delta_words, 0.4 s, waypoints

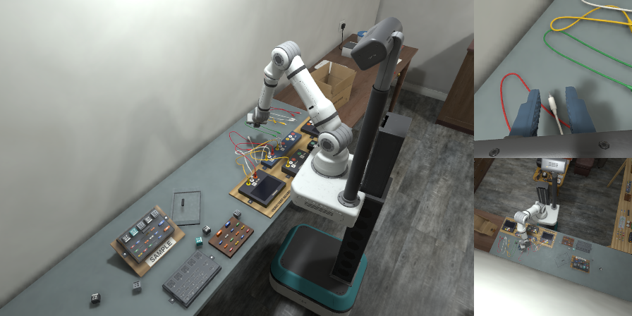R 52 1144 1525, -16 74 65, 99 16 7, 27. Base. Camera 1279, -3 68 73, 100 4 0

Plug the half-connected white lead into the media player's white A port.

R left 18 down 56 away 9 tipaway 7 ccw 8 tipright 6 B500500500
